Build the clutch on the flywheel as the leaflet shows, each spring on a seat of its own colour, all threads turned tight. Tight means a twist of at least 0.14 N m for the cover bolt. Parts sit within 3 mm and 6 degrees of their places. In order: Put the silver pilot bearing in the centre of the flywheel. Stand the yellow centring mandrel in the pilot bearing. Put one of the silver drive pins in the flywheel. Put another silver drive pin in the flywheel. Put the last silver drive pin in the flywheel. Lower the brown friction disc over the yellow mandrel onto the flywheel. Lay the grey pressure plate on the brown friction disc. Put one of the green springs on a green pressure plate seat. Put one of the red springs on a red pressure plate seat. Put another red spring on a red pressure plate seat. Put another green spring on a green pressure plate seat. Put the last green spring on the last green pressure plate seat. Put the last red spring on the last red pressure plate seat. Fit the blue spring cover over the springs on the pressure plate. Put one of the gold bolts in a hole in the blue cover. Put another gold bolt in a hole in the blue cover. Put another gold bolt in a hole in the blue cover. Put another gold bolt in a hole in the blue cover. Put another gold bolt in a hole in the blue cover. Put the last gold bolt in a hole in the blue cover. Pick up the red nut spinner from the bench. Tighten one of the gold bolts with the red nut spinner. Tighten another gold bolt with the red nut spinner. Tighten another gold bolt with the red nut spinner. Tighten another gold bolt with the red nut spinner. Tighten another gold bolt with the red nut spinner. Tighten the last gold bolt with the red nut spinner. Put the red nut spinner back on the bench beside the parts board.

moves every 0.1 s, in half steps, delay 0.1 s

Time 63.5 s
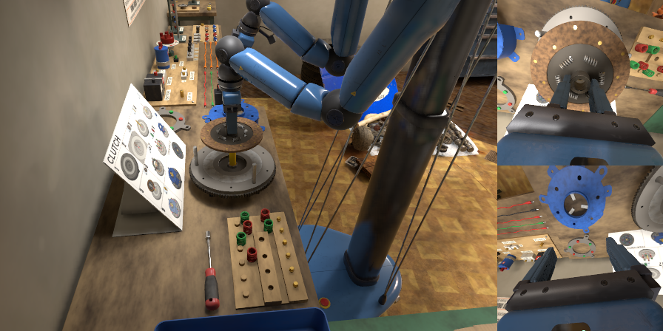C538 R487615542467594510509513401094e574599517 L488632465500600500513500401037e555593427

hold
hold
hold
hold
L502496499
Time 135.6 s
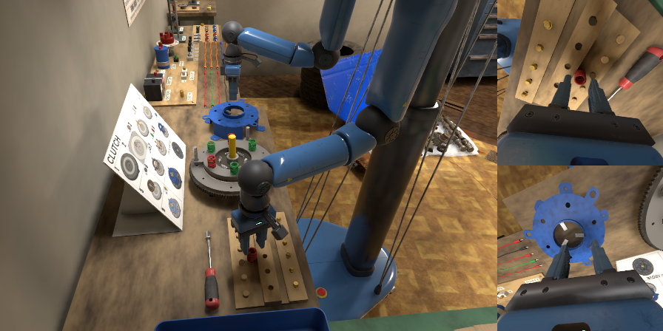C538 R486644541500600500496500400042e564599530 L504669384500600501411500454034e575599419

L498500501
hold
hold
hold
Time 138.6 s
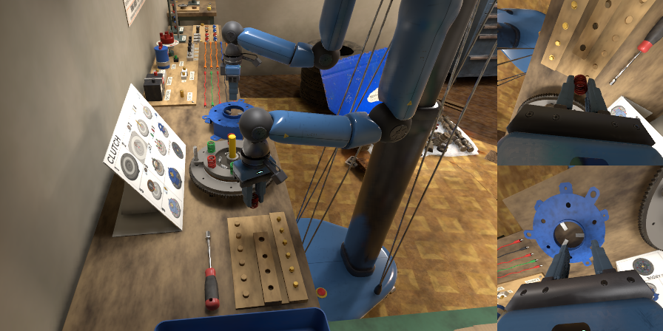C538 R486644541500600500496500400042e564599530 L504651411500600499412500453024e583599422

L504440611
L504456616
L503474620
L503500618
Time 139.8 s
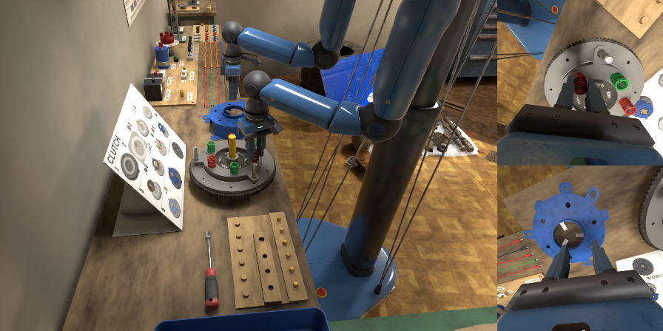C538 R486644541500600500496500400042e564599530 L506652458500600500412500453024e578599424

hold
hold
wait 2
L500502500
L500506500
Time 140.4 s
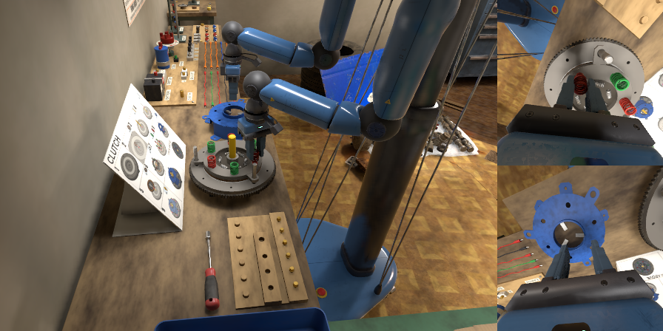C538 R486644541500600500496500400042e564599530 L506652457500600500412500453024e578599424

L502508499
L502508499
L500508500
L500508500
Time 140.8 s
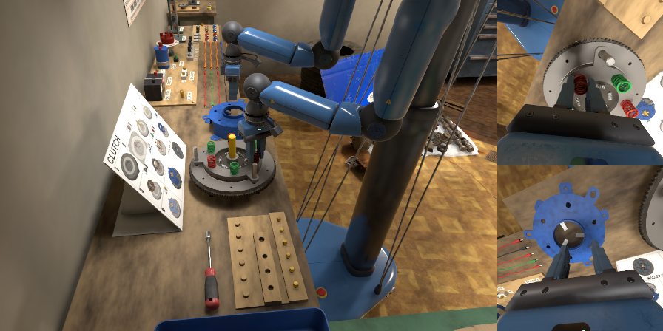C538 R486644541500600500496500400042e564599530 L506654457500600500412500453024e578599424

L500508500
L500510500
L500508500
hold
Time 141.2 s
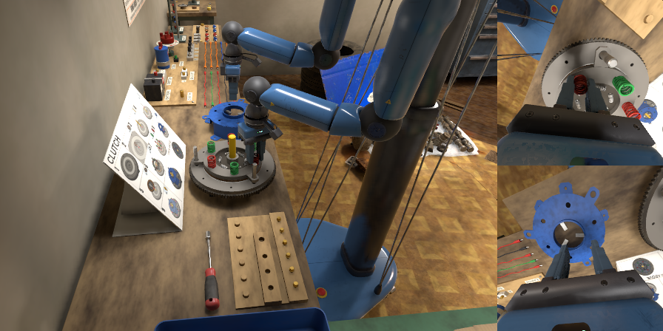C538 R486644541500600500496500400042e564599530 L506656457500600500412500453024e578599424

hold
L500500500
hold
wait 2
L500500500500500500510
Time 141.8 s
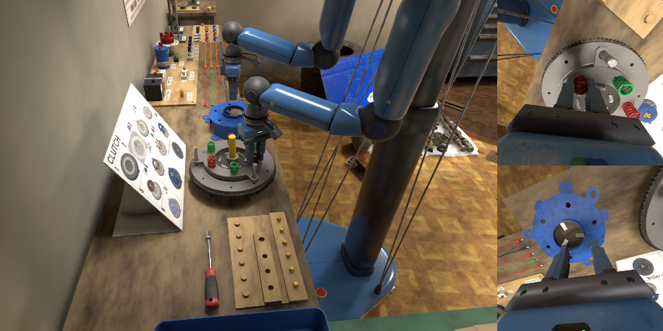C538 R486644541500600500496500400042e564599530 L506656457500600500412500453024e578599424

hold
hold
hold
hold
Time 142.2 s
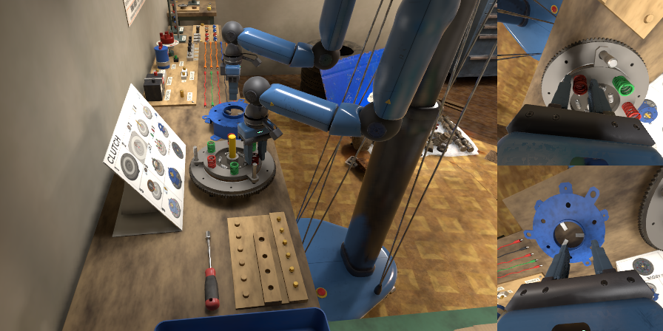C538 R486644541500600500496500400042e564599530 L506656457500600500412500453034e578599424

L502500499
hold
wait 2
R499512509500486506540 L500484500
R498528518498470513540 L500468500
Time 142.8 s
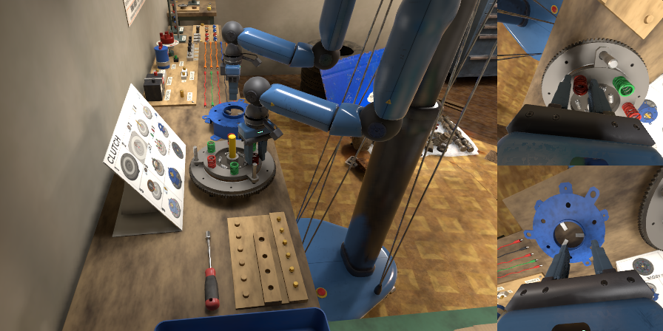C538 R486644541500600500496500400042e564599530 L506656457500600500412500453034e578599424

R499544526495456521540 L501460497
R498552530494446525540 L504456492500504500486
R500548528494448525538 L514458469500520500500
R501538521495460521500 L523466441500536500500
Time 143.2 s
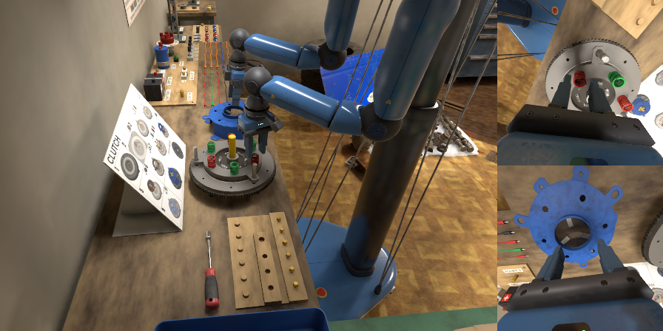C538 R485653546487599494528498404070e570599529 L506648457500600500411500455034e578599423

R500528511498478511500 L534482411500550500500
R501520502499492504500 L540504394500560500500
L540538398498560501500
L535570410498554501500
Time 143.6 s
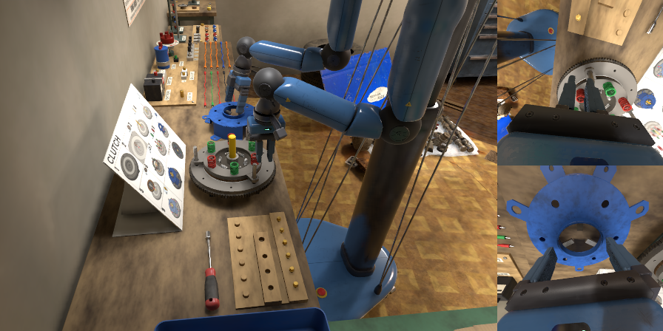C538 R485660549478597488546500411094e573599528 L513644439500600501401500489020e590598420

L531588423498546501500
L528596430498542501500
L523586441498536501500
L519570453498528501500
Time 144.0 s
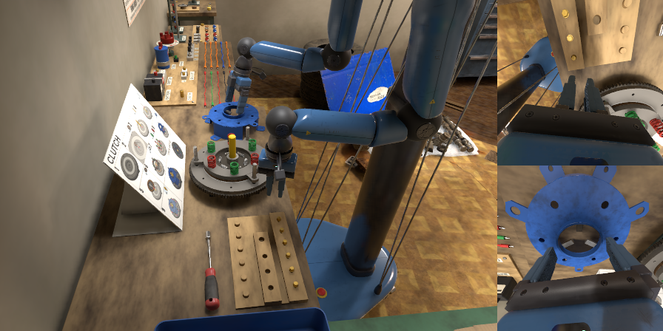C538 R485660549478597488546500411094e573599528 L520661421500600501403500526020e600597422

L511548472498516501500
R500500500 L505526490
L501510497
hold
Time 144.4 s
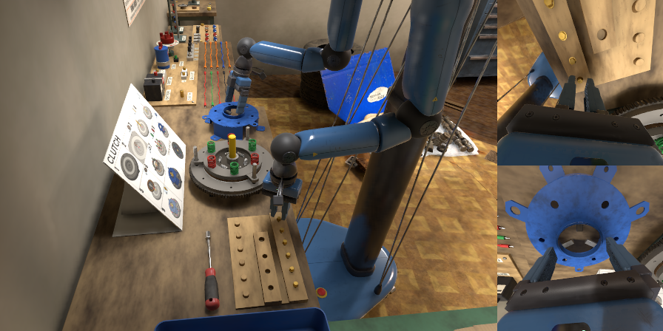C538 R485660549478597488546500411094e573599528 L523672415500600500408500539020e600597425

hold
hold
hold
R499510498
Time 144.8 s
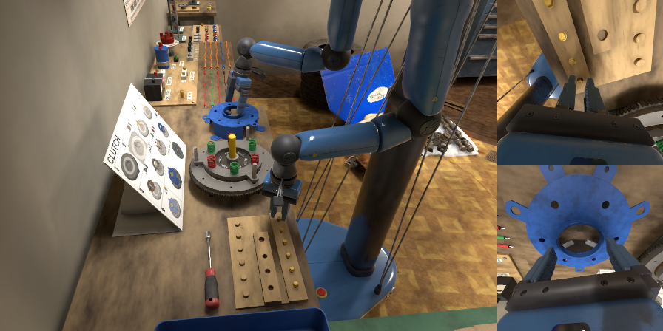C538 R485660549478597488546500411094e573599528 L523673415500600500408500538020e601597425

R499522498
R500526500502498499500
R500524500
R500514500500500500500
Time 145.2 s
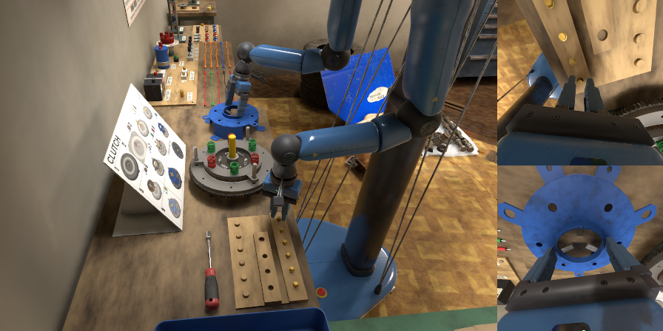C538 R485665549479597489547500412094e572599528 L523673415500600500408500538020e601597425

hold
hold
R502500499500500500486
hold
hold
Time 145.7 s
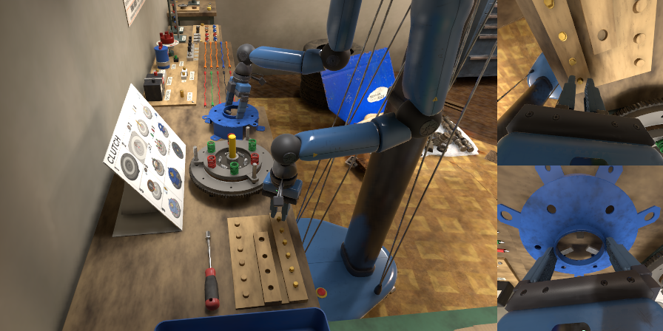C538 R485666549479597489547500412094e572599528 L523673415500600500408500538020e601597425

hold
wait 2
R500490500
R500480500
R498470501
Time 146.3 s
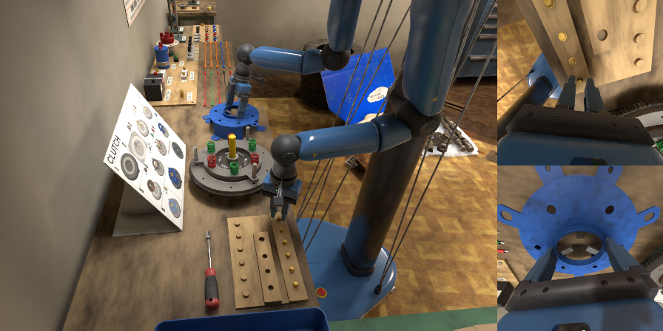C538 R486666549479597489547500411092e573599528 L523673415500600500408500538020e601597425

R497462497
R501442480
R503424463501502502500
R502406446501504502500
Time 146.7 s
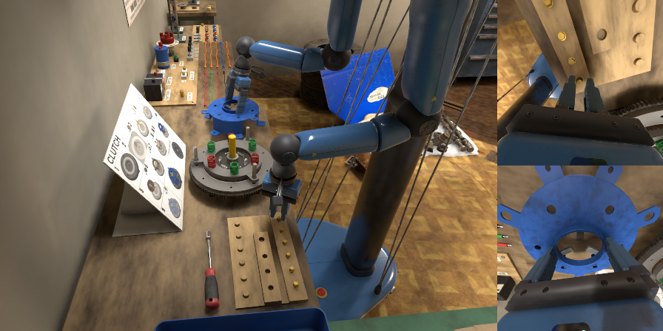C538 R485657546479597489546500411092e573599528 L523673415500600500408500538020e601597425

R501394432498504501500
R501386427498502501500
R502390425499502503500
R501406410499504503500
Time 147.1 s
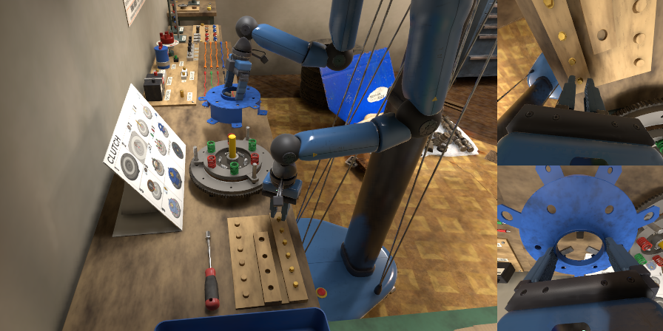C538 R486635532479597490543500410092e575599529 L523673415500600500408500538020e601597425

R502426395499506503500
R502440384499506503500
R504450377498506501500
R505464373498504501500
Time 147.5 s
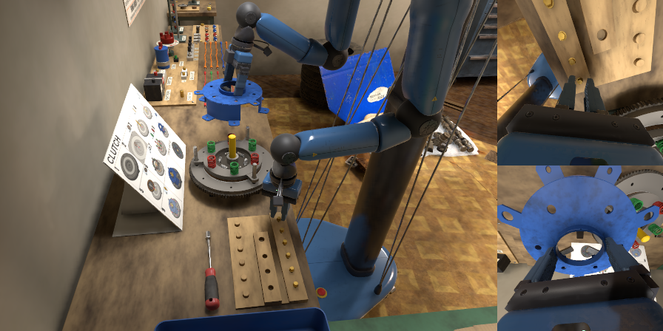C538 R486622509478597491538500408092e571599529 L523673415500600500408500538020e601597425

R504476371498504501500
R504486371498506501500
R505490375499506503500
R506490387499504503500
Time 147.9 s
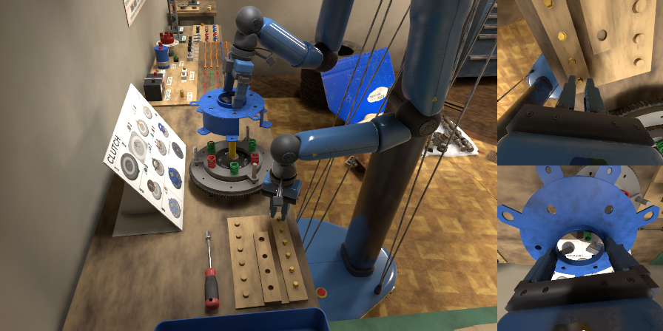C538 R487619481478597493533500406092e562598525 L523673415500600500408500538020e601597424

R505494409498504501500
R502510448
R500528483
R503538501
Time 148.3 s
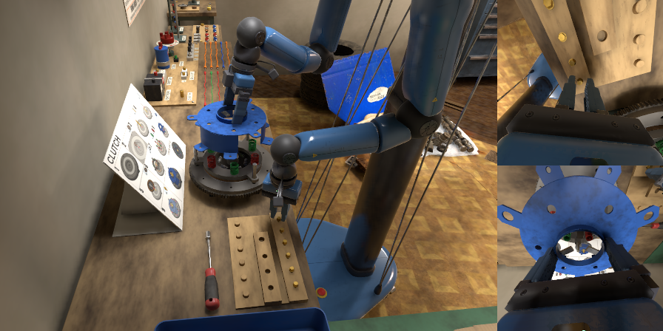C538 R488622465478597493531500405092e556597517 L523673414500600500408500538020e601597424

R503538503
R503536501
R502536499
R502536499
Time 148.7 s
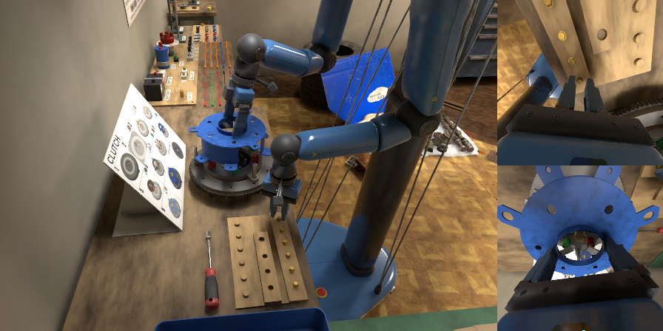C538 R488632466477597492531500405092e559598520 L523673415500600500408500538020e601597425

R502532499
R502522499
R503512501
R503502501
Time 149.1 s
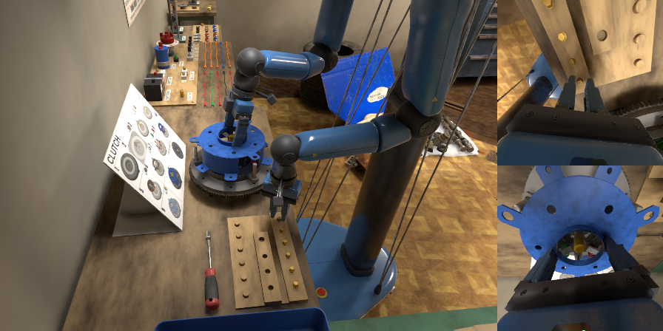C538 R488640465477597492531500405092e561598521 L523673414500600500408500538020e601597425

hold
hold
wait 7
R503490501
hold
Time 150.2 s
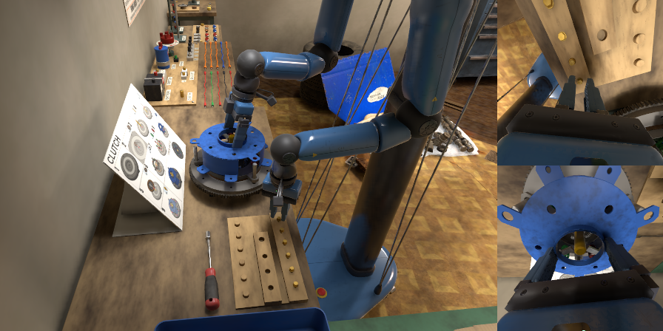C538 R488641465478597493531500405092e561598521 L523673415500600500408500538020e601597425

hold
hold
R504494499
R504500499500500500500
R504502499501502497500
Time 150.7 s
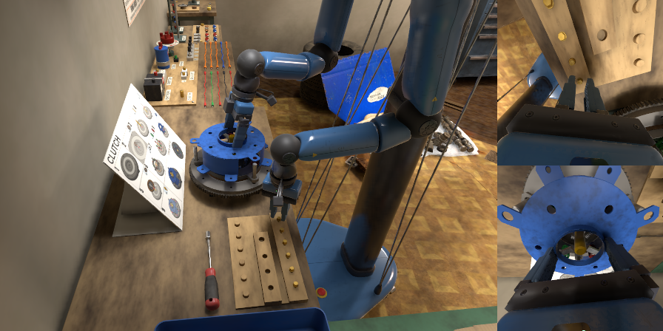C538 R488641465478597493531500405092e561598521 L523673415500600500408500538020e601597425

R502502499
R502502499
R503502501
R503502501
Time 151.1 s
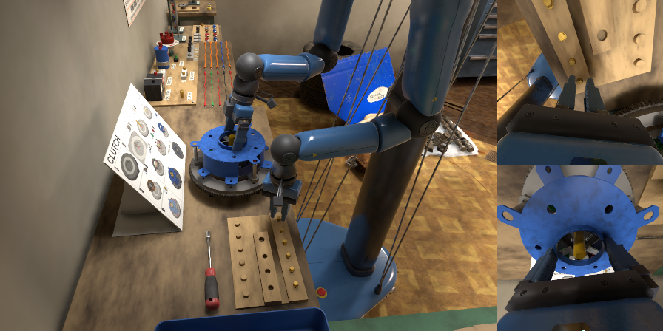C538 R488643465479598493530500405092e560598521 L523673415500600500408500538020e601597425

R503502501
R503502501
R502502499
R502504499
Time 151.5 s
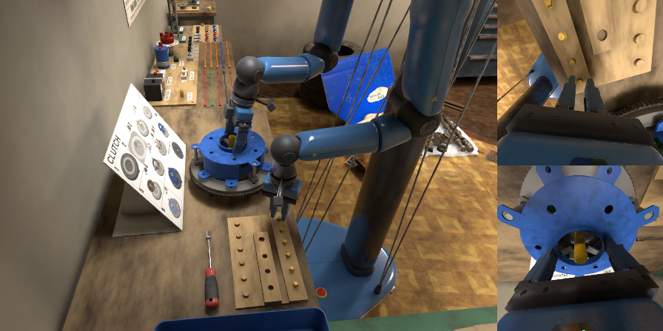C538 R488646465479598493530500405092e561598521 L523673415500600500408500538020e601597425

R503504501
R503502501
R503502501
R502500499
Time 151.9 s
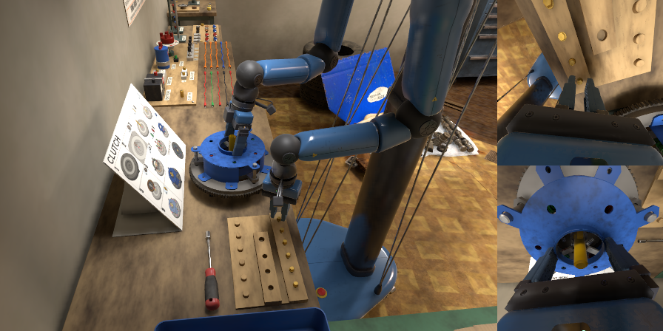C538 R488648465479598493530500405092e561598521 L523673415500600500408500538020e601597425

hold
hold
hold
R503502501500500500510
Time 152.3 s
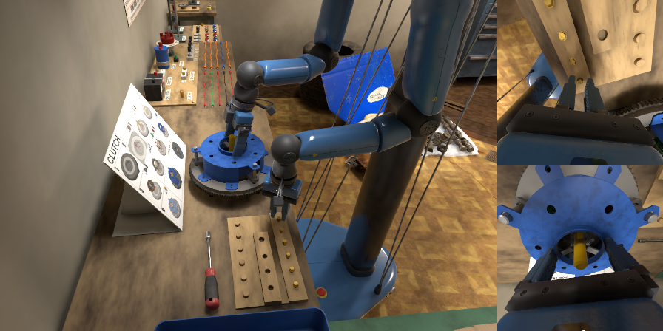C538 R488648465478597493530500405092e561598521 L523673415500600500408500538020e601597425

R503498501
hold
hold
hold
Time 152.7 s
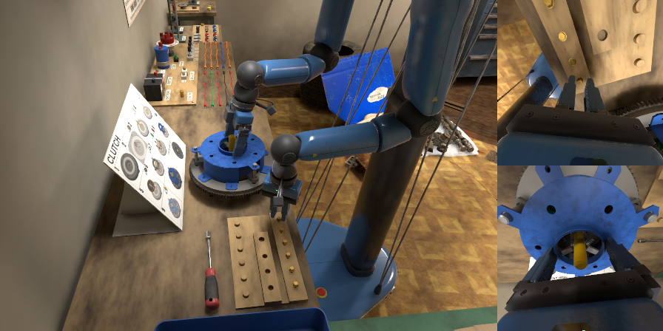C538 R488648465478597493530500405094e561598522 L523673415500600500408500538020e600597425

hold
R500500500
hold
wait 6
R500480500 L498516501
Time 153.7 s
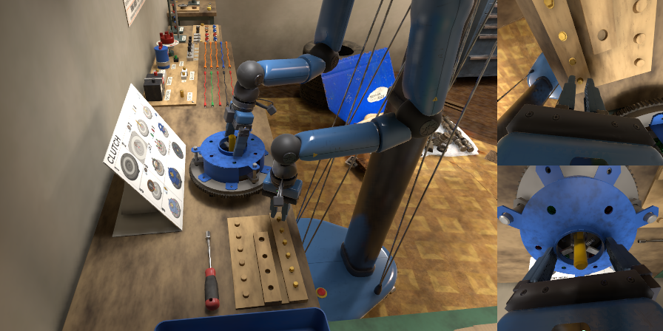C538 R488648465478597493530500405094e561598522 L523673415500600500408500538020e601597425

R498460501 L498530501500500500480
R499448503 L500522500
R500448511501500497500
R500464540501500496500 L500500500
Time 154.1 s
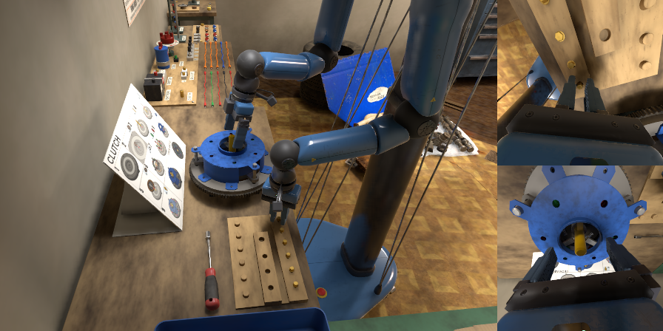C538 R488640466479597493530500405094e561598521 L523677415500600500408500538017e599597424

R500486575502500495500
R502500606504500492500
R502506623503500490500
R501512630503500490500
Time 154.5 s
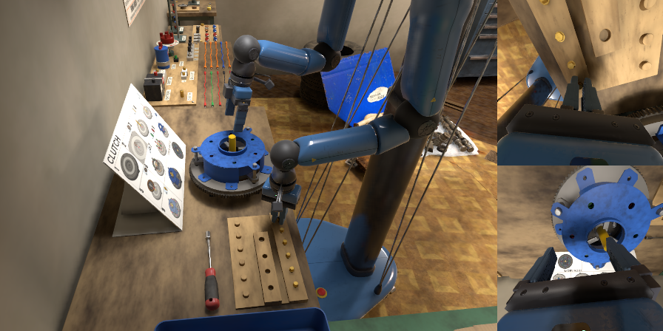C538 R488637484484599495530500405094e564599525 L523677415500600500408500538012e599597424

R501514630504500492500
R502516629505500492500
R502514629505500492500
R501514630505500490500
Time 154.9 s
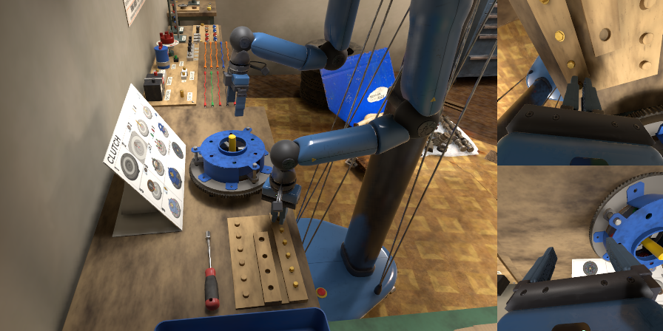C538 R488640512490599496530499405094e570599529 L523677415500600500408500538012e599597424

R501514630505500490500
R500514628504500492500
R500514621504500492500
R501512596504500492500
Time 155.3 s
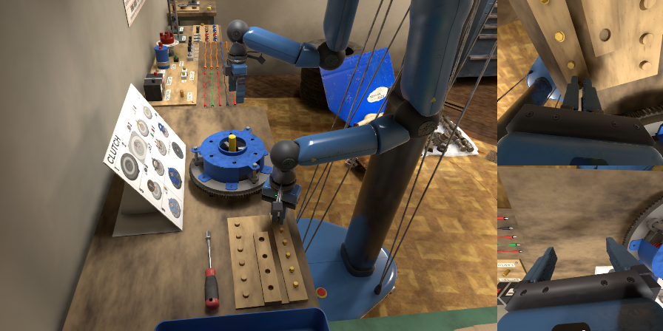C538 R488643540497600498530499405094e568599529 L523677415500600500408500538012e599597424

R501506566504500494500
R500502534
R500500511
hold
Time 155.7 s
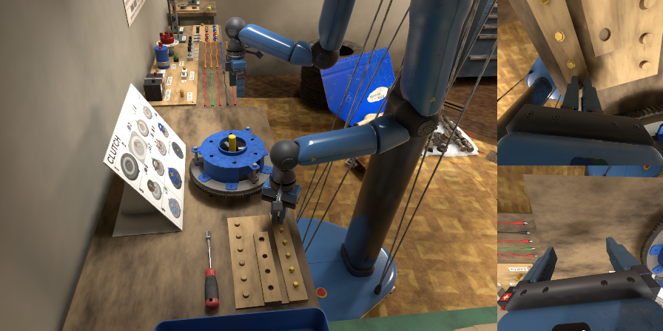C538 R488644553501600499530499405094e564599531 L523677415500600500408500538012e599597424

hold
L500484500
L500470500
L500464500
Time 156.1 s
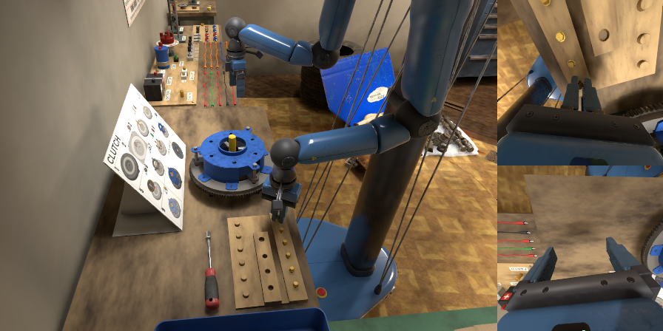C538 R488644553501600500530500405094e564599531 L523675415500600500408500538012e600597424

L494466502
L470472505500506500500
L438478510500512500500
L411478518499516498500
